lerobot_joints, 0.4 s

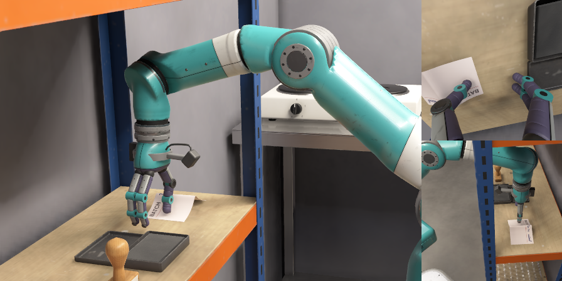R joints 49 41 65 -21 87 -111, 392 -350 969, 6 4 -100, 81 59 7, 65, tips 0 -40 122, 10 39 123, -10 40 123. Torso joints 523. Camera 758 716 1380, -40 -88 -25, -91 42 -4
{"j1.pos": 48.5, "j2.pos": 41.1, "j3.pos": 65.0, "j4.pos": -21.2, "j5.pos": 87.4, "j6.pos": -111.3, "grip.pos": 62, "thumb_x.pos": 0.0, "thumb_y.pos": -40.3, "thumb_z.pos": 122.3, "index_x.pos": 9.7, "index_y.pos": 39.5, "index_z.pos": 123.2, "middle_x.pos": -9.7, "middle_y.pos": 39.7, "middle_z.pos": 122.9, "t1.pos": 522.8}

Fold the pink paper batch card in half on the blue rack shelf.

{"j1.pos": 48.3, "j2.pos": 40.5, "j3.pos": 61.2, "j4.pos": -23.3, "j5.pos": 93.0, "j6.pos": -113.0, "grip.pos": 61, "thumb_x.pos": 0.0, "thumb_y.pos": -39.3, "thumb_z.pos": 122.3, "index_x.pos": 9.7, "index_y.pos": 40.3, "index_z.pos": 122.9, "middle_x.pos": -9.7, "middle_y.pos": 40.3, "middle_z.pos": 122.7, "t1.pos": 522.9}
